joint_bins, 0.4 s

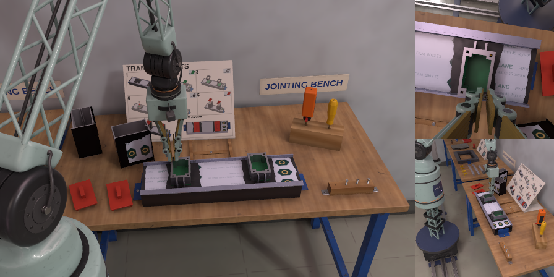R joints -18 43 129 -1 7 -25, 587 176 121, 1 0 -100, -69 73 0, 7. Torso joints 229. Base. Camera -130 -600 993, 60 52 -61, 64 -77 -3

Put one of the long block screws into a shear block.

128 128 128 126 128 130 36 128 128 128 128
